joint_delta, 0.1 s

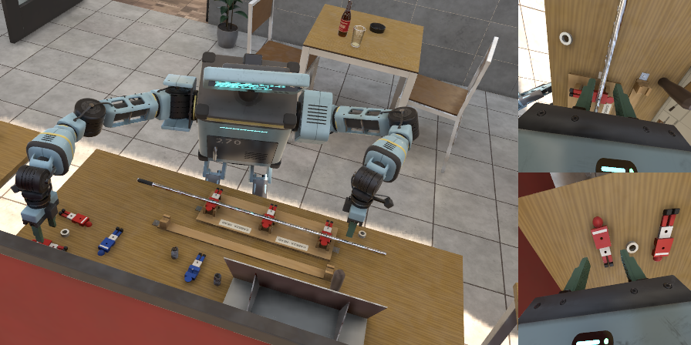R joints 138 53 -117 48 -73 87 96, 591 -567 74, 1 2 -100, -97 23 0, 56. L joints -16 123 48 102 -69 82 -71, 500 369 116, 0 -1 -100, 96 -27 0, 34. Torso joints 356. Base. Camera 1634 -37 1274, -76 6 -65, -2 99 12

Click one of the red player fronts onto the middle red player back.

R494501501500500494498500 B500500500
